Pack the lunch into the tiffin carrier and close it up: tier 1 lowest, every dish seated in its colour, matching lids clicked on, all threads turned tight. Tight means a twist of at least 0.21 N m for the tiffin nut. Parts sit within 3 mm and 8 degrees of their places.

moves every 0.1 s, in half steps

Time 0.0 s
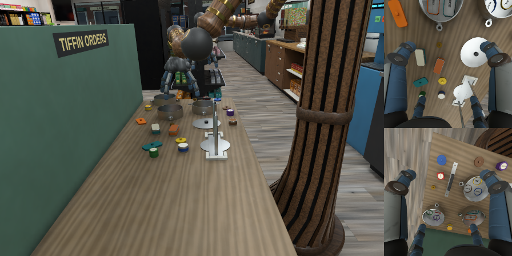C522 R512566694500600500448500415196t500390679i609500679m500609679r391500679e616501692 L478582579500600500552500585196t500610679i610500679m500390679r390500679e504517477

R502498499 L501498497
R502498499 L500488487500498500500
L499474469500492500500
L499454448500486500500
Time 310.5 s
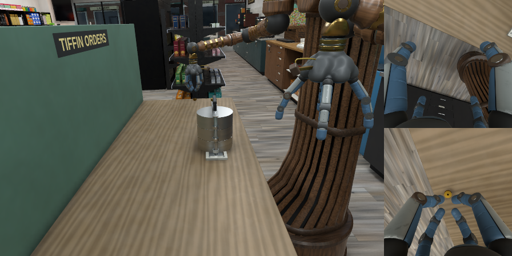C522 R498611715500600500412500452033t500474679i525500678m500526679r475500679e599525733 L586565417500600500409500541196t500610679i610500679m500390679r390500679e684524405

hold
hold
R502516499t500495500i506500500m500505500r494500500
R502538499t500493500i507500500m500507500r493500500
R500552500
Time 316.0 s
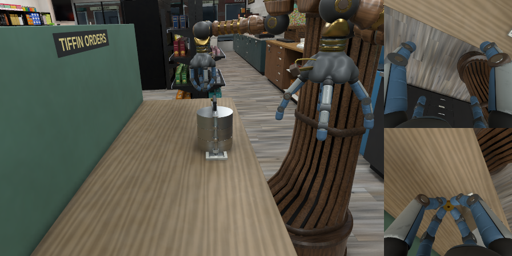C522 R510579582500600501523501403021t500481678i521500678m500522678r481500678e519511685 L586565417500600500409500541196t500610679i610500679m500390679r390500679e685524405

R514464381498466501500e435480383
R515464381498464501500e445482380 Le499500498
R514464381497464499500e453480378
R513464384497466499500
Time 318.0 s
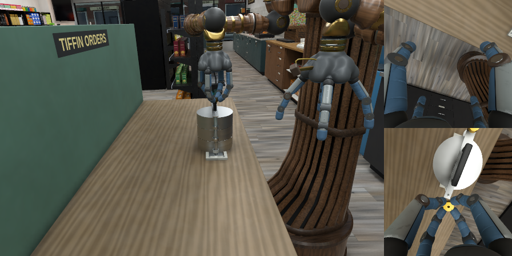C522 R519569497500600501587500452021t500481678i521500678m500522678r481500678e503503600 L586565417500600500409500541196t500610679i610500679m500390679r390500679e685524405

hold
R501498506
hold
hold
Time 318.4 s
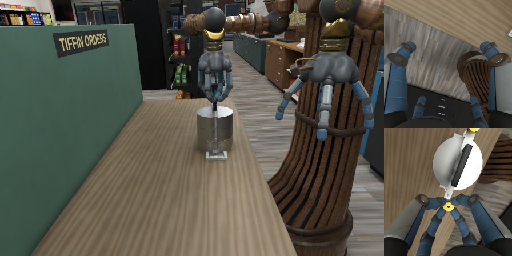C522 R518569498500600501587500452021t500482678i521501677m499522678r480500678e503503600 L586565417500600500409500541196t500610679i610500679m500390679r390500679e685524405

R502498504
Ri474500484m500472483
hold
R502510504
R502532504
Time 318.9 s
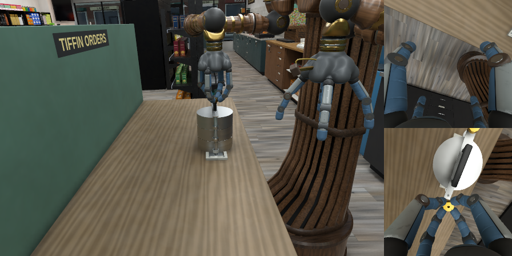C522 R518570498500600501587500452021t500481678i521501677m500522678r480500678e503504601 L586565417500600500409500541196t500610679i610500679m500390679r390500679e685524405

R500544504
R501540502
R501530502498500501500
R504522503
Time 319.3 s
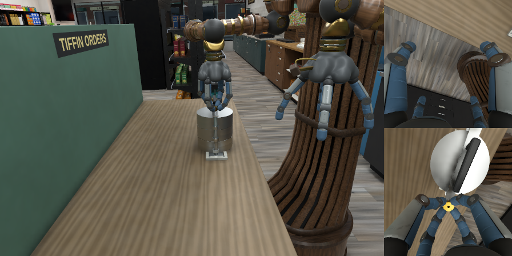C522 R518578498500600501587500451021t500481678i521501677m500522678r480500678e503510601 L585565417500600500409500541196t500610679i610500679m500390679r390500679e685524405

R502510504
R502502504
hold
hold
hold
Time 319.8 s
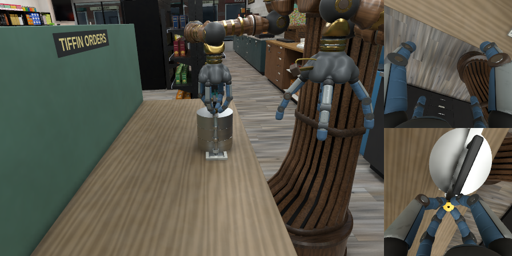C522 R518581498500600500587500451021t500481678i521501677m500522678r480500678e503511601 L586565417500600500409500541196t500610679i610500679m500390679r390500679e685524405

R501504502e501500497
R501508502500502500500e501500497
R502506504500514500500e501504497
R502500504500526500500
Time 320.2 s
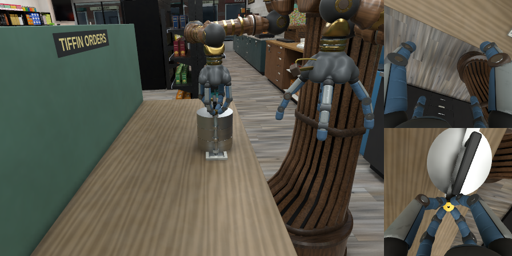C522 R518582498500600500584500445021t500482678i521501677m500522678r480501678e503511601 L586565417500600500409500541196t500610679i610500679m500390679r390500679e685524405

R502500504500532500500
R502500504500534500500
R502500504500534500500e501502497
R501500502500532500500
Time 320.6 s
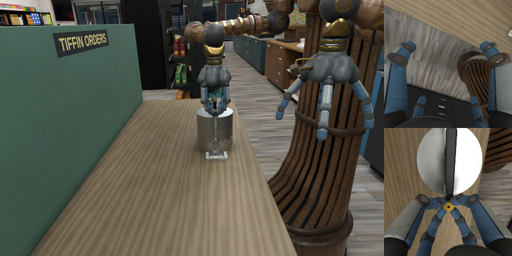C522 R518582498500600500567500426021t500482678i521501678m500522678r481501678e503511601 L586565417500600500409500541196t500610679i610500679m500390679r390500679e685524405

R501500502500532500500
R501500502500532500500
R501500502500532500500e501502497
R501500502500530500500
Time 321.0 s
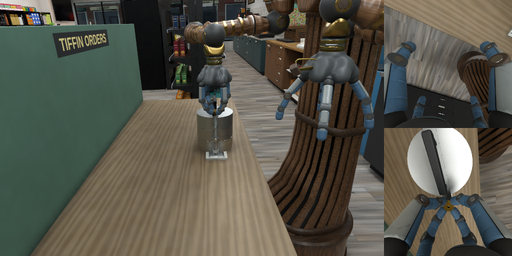C522 R518582498500600500550500413021t500481678i521500678m501522678r481501678e503512601 L586565417500600500409500541196t500610679i610500679m500390679r390500679e685524405

R501500502500520500500
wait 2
Rt500514493i480501489m498479488r521499488
Rt500505498i493500497m499492497r508500497
Rt500499500i501500500m500501500r499500500
Rm500501500r499500500
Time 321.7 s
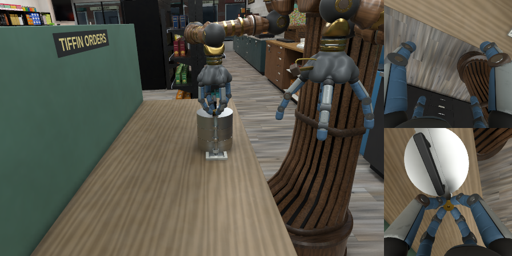C522 R518582498500600500542500409023t500480679i522500678m501523679r480501679e503512601 L586565417500600500409500541196t500610679i610500679m500390679r390500679e685524405

Rt500499499i501500499m500502499r498500499
Rt500499499i501500499
hold
Rt500499500r499500500
hold
Rm500499500
hold
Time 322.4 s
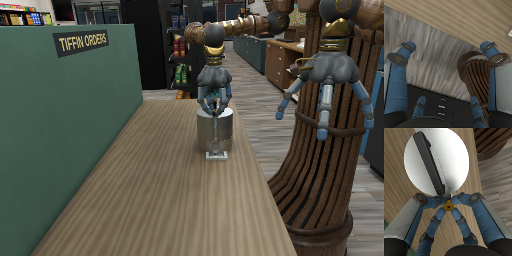C522 R518582498500600500542500409027t500478678i525500678m501524678r478501678e503512601 L586565417500600500409500541196t500610679i610500679m500390679r390500679e685524405

hold
R504484503
R504470503m500499500
R504464503498500501500i499500500e500480496
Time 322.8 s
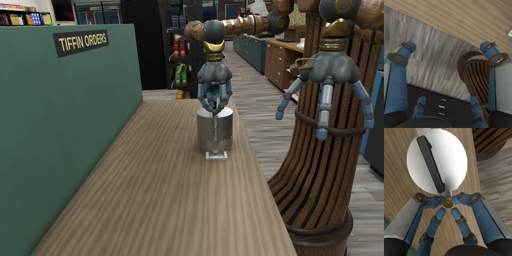C522 R519578498500600500542500409026t500478678i524500678m501524678r477501678e503511601 L586565417500600500409500541196t500610679i610500679m500390679r390500679e685524405

R504466503t500499501i499500501m500500501r498500501e500478496
R502478504t500498501i500500501m499501501
Rr498499501
hold
Rt500499500
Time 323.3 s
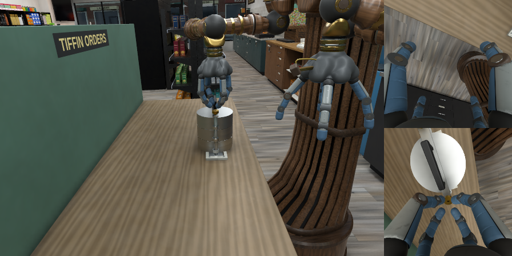C522 R519575498500600500542500409029t500476679i524500678m500524679r476500679e503508601 L586565417500600500409500541196t500610679i610500679m500390679r390500679e685524405

R503498501500494500500t500503500i498500500m500498500r503500500
R503498501500460500500t500505500i496500500m500496500r505500500
R502498504500426500500t500505500m500495500r506500500e501500497
R502498504500410500500t500505500i496500500m500495500r506500500
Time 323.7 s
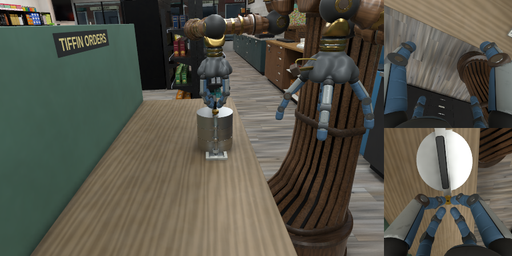C522 R519575498500600500566500425022t500480679i521500679m500521679r479500679e503508601 L586565417500600500409500541196t500610679i610500679m500390679r390500679e685524405

R501498502500408500500t500505500i496500500m500495500r506500500e501496497
R501502502500408500500t500505500i496500501m500495500r506500500
R501502502498406501500t500505500i495500500m500495500r506500499
R504506503498406501500i495500500m500495500e499500498
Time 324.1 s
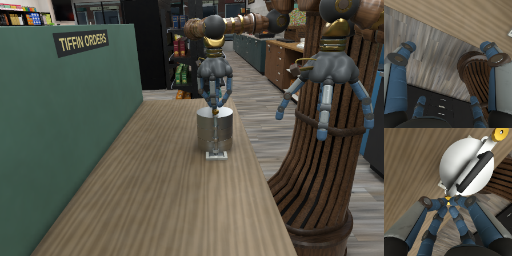C522 R519575498500600500599500487010t500486679i517500679m500516679r486500679e503508601 L586565417500600500409500541196t500610679i610500679m500390679r390500679e685523405

R502504504501408502500t500502498i496500498m500497498r504500498
R502502504501408502500t500501500i499500500m500499500r501500500
R501502502500408500500t500503498i497500498m500496498r503500498e501498497
R502506504500408500500t500504499i496500498m500495498r505500498
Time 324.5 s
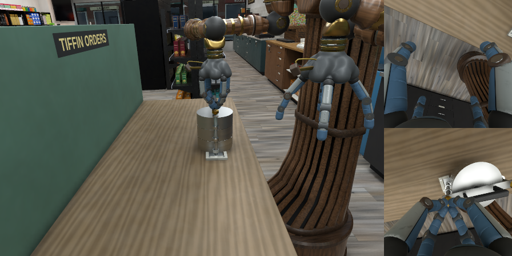C522 R519577498500600500584500554006t500488679i514500679m500513679r488500679e503508601 L586565417500600500409500541196t500610679i610500679m500390679r390500679e685524405

R502502504498408501500t500509495i487500493m500487493r513500493e501502497
R502500504498408501500t500504498i495500498m500495497r505500497
R502500504500408500500t500499500i500500501m500500501r499500500e500498500
R502504504500408500500i500500501
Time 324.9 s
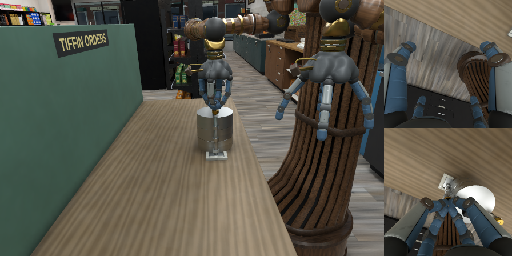C522 R519577498500600500529500596004t500489679i513500678m500512678r488500678e503507601 L586565417500600500409500541196t500610679i610500679m500390679r390500679e685524405

R501504502500432500500
R501508502500470500500r501500500
R501508502500518500500t500501500e501502497
R502506504500562500500e501504497
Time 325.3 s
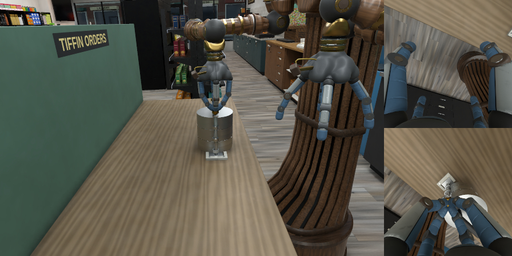C522 R519578498500600500505500600005t500487679i513500679m501512679r487500679e503508601 L586565417500600500409500541196t500610679i610500679m500390679r390500679e685524405

R503506501500588500500
R503506501500596500500e501506497
R502506504500596500500
R502506504500594500500m499500500
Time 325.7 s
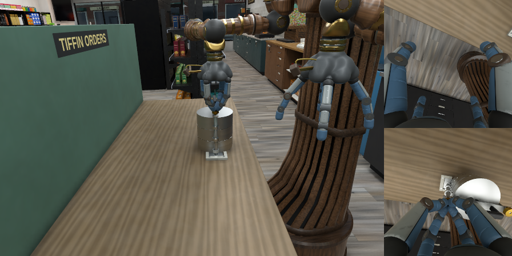C522 R519578498500600500566500575005t500487679i513499679m501512679r488500679e503509601 L586565417500600500409500541196t500610679i610500679m500390679r390500679e685524405

R502506504500594500500e501506497
R502506504500596500500m498500500
R502506504500596500500
R501506502500596500500r501499500e502510495
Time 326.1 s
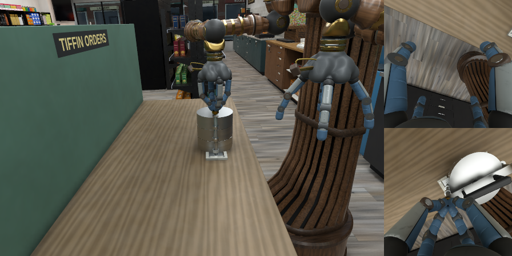C522 R519578498500600500599500514005t500487679i513499679m501512679r488500679e503510601 L586565417500600500409500541196t500610679i610500679m500390679r390500679e685524405

R501506502500596500500m499500500
R501506502500594500500i498501500e501504497
R502506504500594500500
R502506504500596500500
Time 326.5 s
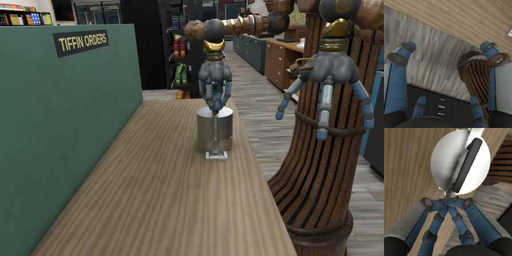C522 R519578498500600500584500447006t500487679i512499679m500512679r488500679e503511601 L586565417500600500409500541196t500610679i610500679m500390679r390500679e685524405

R501506502500596500500e502508495
R501506502500596500500i498502500
R501506502500594500500i498502499
R502506504500594500500e502510495
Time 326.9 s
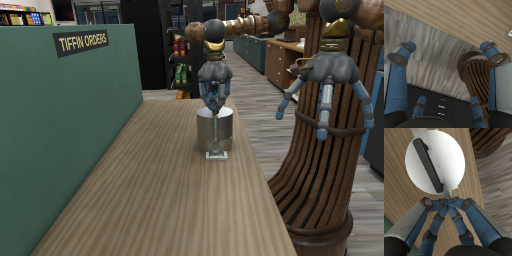C522 R519578498500600500529500404006t500487679i512499679m500512679r488500679e503512601 L586565417500600500409500541196t500610679i610500679m500390679r390500679e685524405

R502506504500596500500
R502506504500596500500i499502500
R502506504500596500500i500501500e502508495
R502506504500594500500
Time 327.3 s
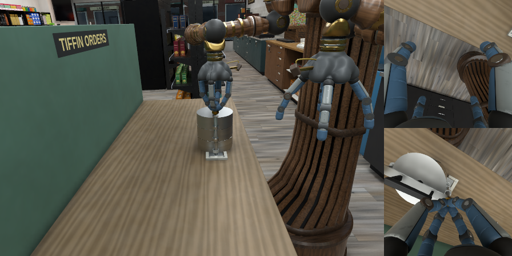C522 R519578498500600500460500409006t500487679i512500679m500512679r488500679e503513601 L586565417500600500409500541196t500610679i610500679m500390679r390500679e685524405

R502506504500594500500
R502506504500596500500e502514499
R502506504500596500500
R502506504499596498500e502512499
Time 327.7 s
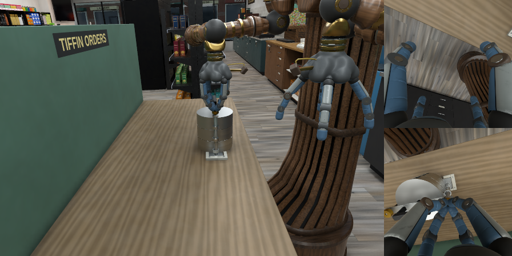C522 R519578498499600500410499457006t500487679i512499679m500512679r488500679e503516601 L586565417500600500409500541196t500610679i610500679m500390679r390500679e685524405

R502506504499596498500
R502508504500594500500
R502508504500594500500e503516496
R502508504500596500500e502508495
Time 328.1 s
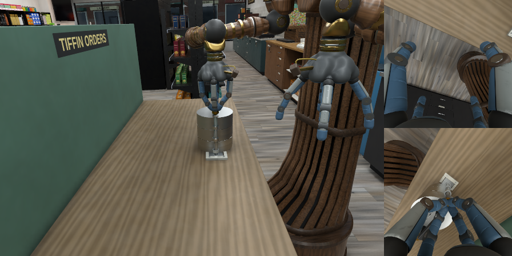C522 R519578498500600500401500517006t500487679i512499679m501512679r488500679e504518601 L586565417500600500409500541196t500610679i610500679m500390679r390500679e685524405

R502508504500596500500e503514496
R502508504500594500500m499499499e503516496
R502508504499586498500r500499499e503514496
R502506504500552500500e503514496
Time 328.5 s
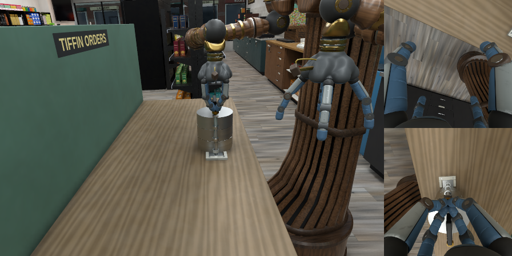C522 R519579498500600500441500581006t500487679i512499679m501513679r488500679e504520601 L586565417500600500409500541196t500610679i610500679m500390679r390500679e685524405

R502506504500518500500m499499500
Rr501500500
Rm500499500r501500500
hold
R502500504
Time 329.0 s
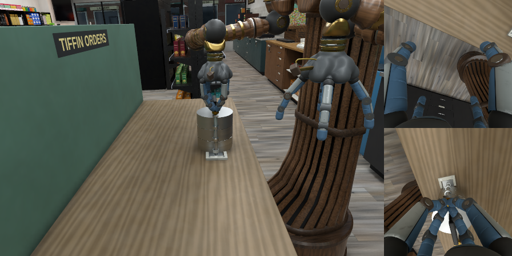C522 R519579498500600500447500585006t500487679i512499679m500512679r487500679e504520600 L586565417500600500409500541196t500610679i610500679m500390679r390500679e685524405

R502494504500492500500
R500492504500458500500
R500492504500422500500e499486498
R502496504500408500500e499482494
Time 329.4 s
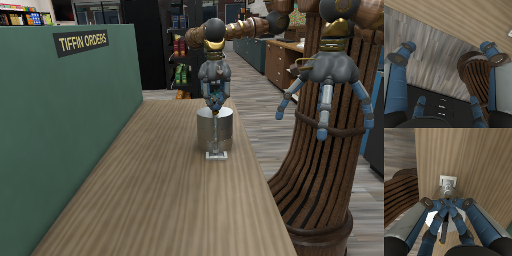C522 R519577498500600500418500557006t500487679i513500679m500513679r487500679e504519601 L586565417500600500409500541196t500610679i610500679m500390679r390500679e685524405

R504498503500406500500
R501498502500408500500e500490496
R501496502500408500500
R502498504500408500500e500490496
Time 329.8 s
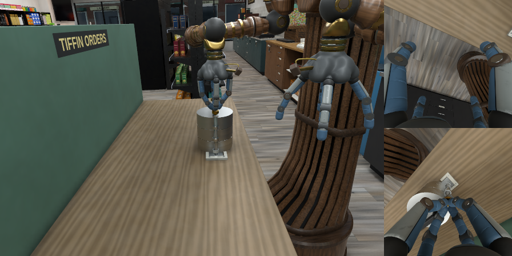C522 R519577498500600500400500490006t500487679i513500679m500513679r487500679e503516601 L586565417500600500409500541196t500610679i610500679m500390679r390500679e685524405

R502500504500408500500
R501498502500408500500e501492493
R501498502500408500500
R502498504500408500500e500490496
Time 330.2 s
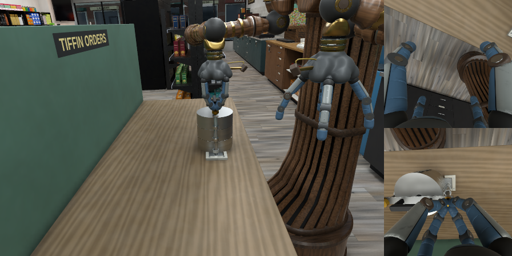C522 R519577498500600500431500428006t500487679i513500679m500513679r487500679e503515601 L586565417500600500409500541196t500610679i610500679m500390679r390500679e685524405

R502500504500408500500
R501498502500408500500e501492493
R501498502500408500500
R502498504498408501500e500494500
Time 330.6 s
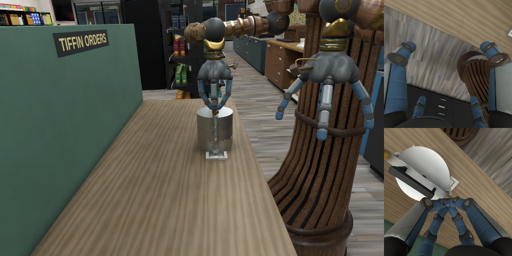C522 R519577498500600500494500400006t500487679i513500679m500513679r487500679e503513601 L586565417500600500409500541196t500610679i610500679m500390679r390500679e685524405

R502498504498408501500
R502498504500408500500e501490493
R504500503500408500500
R503498501500408500500
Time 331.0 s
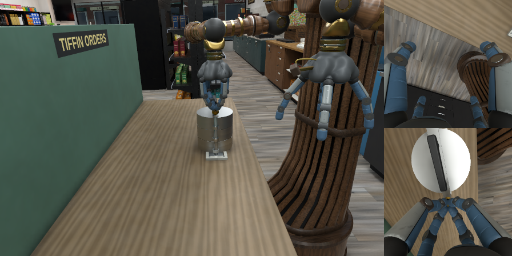C522 R519577498500600500560500420006t500487679i513500679m500513679r487500679e503511601 L586565417500600500409500541196t500610679i610500679m500390679r390500679e685524405

R501498502501408502500e501494497
R502498504501408502500
R502498504500408500500e500494500
R502500504500408500500
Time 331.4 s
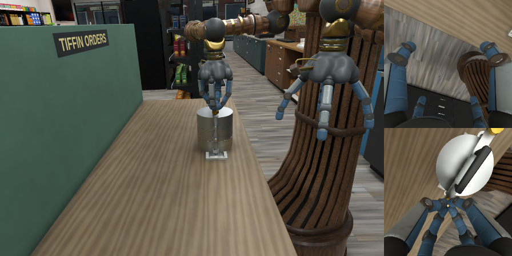C522 R519577498500600500598500478006t500487679i513500679m500513679r487500679e503510601 L586565417500600500409500541196t500610679i610500679m500390679r390500679e685524405

R501498502498408501500
R503498501498408501500e501496493
R501498502500408500500
R501498502500408500500e501496497
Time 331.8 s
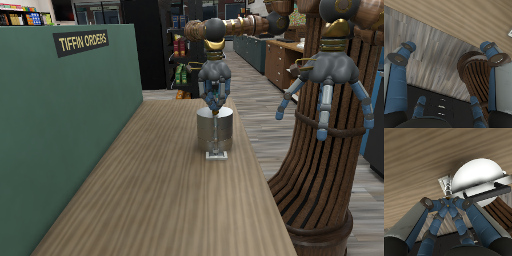C522 R519578498500600500592500538006t500487679i513500679m500513679r487500679e503510601 L586565417500600500409500541196t500610679i610500679m500390679r390500679e685524405

R502498504500408500500
R502498504500408500500e500494500
R502500504498408501500
R501500502498408501500e500498500
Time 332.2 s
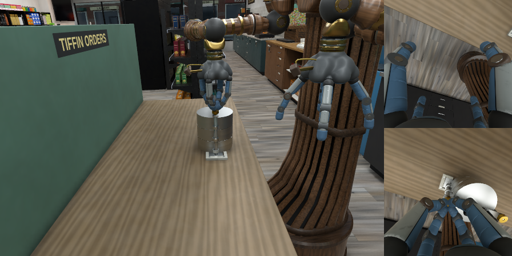C522 R519577498500600500545500589006t500487679i513500679m500513679r487500679e503509601 L586565417500600500409500541196t500610679i610500679m500390679r390500679e685524405

R502502504500408500500
R502506504500434500500
R502510504
R501508502500524500500e501504497
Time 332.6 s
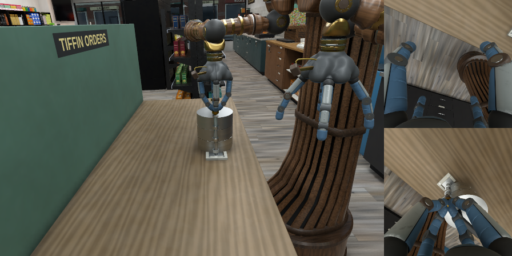C522 R519579498500600500503500600006t500487679i512500679m500513679r487500679e503509601 L586565417500600500409500541196t500610679i610500679m500390679r390500679e685524405

R501508502500566500500e501504497
R501508502500590500500e501508497
R501508502500596500500e502512495
R502508504500596500500e502512495
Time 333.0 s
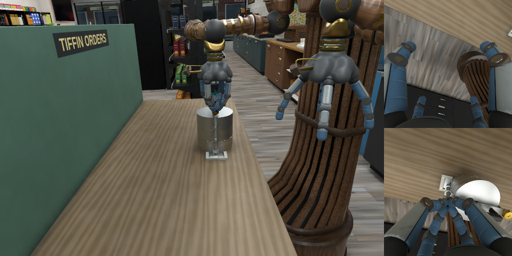C522 R519579498500600500562500578006t500487679i512500679m500512679r488500679e503509601 L586565417500600500409500541196t500610679i610500679m500390679r390500679e685524405

R502508504500596500500e502510495
R502508504500596500500e502510495
R502508504500594500500i499501500e502512495
R502508504500594500500m499499500e502512495
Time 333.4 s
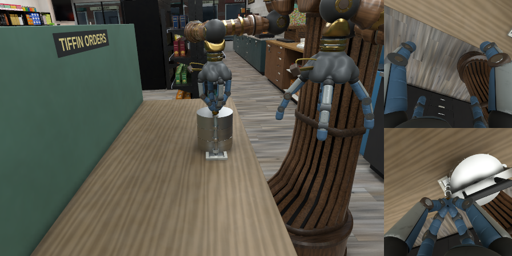C522 R519579498500600500596500528006t500487679i512500679m500512679r487500679e503511601 L586565417500600500409500541196t500610679i610500679m500390679r390500679e685524405

R501508502500596500500e502512495
R501508502500596500500e502512495
R501508502500596500500e502514499
R501508502500596500500m499499500e502514499
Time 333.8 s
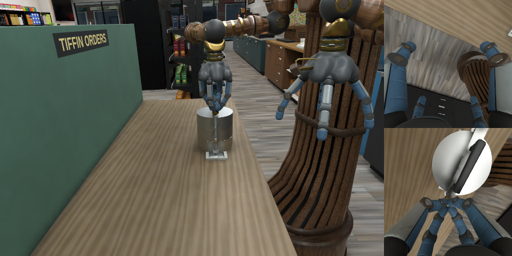C522 R519579498500600500587500450005t500487679i512499679m500512679r487500679e503512601 L586565417500600500409500541196t500610679i610500679m500390679r390500679e685524405

R502508504500594500500e502510495
R502508504500594500500m500499500e501508497
R501508502500596500500e502514499
R501508502500596500500e502516499
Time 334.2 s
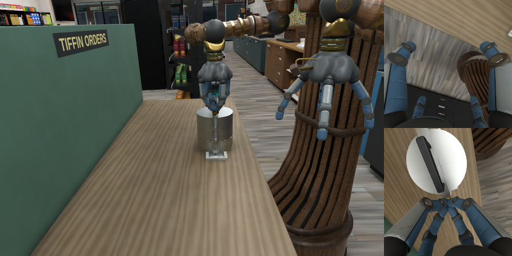C522 R519579498500600500534500406005t500487680i512499679m500512679r487500679e503513601 L586565417500600500409500541196t500610679i610500679m500390679r390500679e685524405

R502508504500596500500i499502499e502514499
R502508504500596500500e502514499
R501508502500596500500m500500499e503516496
R502508504500594500500i500501500e502514492
